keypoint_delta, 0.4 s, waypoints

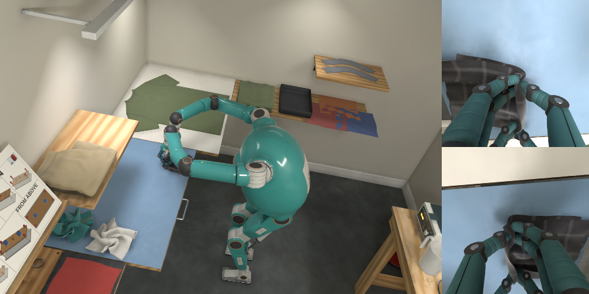R -100 1523 1727, -6 100 -3, 99 6 -16, 0, tips 0 -11 145, 12 2 145, -12 0 147. L -116 1522 1617, -6 100 2, -98 -7 17, 0, tips 0 14 145, 12 -2 145, -12 0 147. Base. Camera 2351, 8 64 76, 99 -13 0

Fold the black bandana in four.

R488505501498500501498500501t500512494i500493496m500489494 L488505502495499501504500500t500486494i500509496m500512494 B500500500
